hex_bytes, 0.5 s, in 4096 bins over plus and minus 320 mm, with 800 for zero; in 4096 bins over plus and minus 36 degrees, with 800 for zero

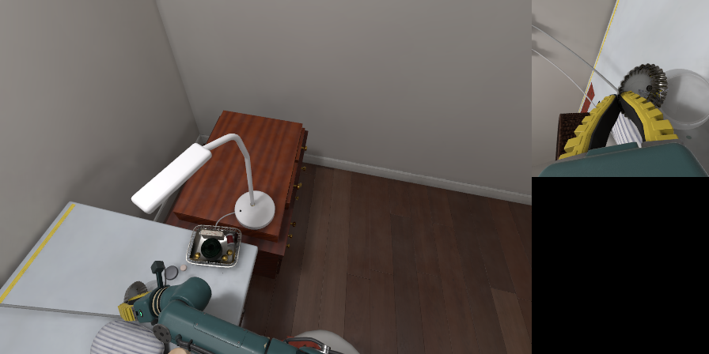R -367 710 54, -87 50 -4, 38 71 59, 1. Base. Camera 818, 0 84 55, 100 0 0

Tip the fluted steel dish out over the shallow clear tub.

7FE8267B5AD997A8B7FFF800800800
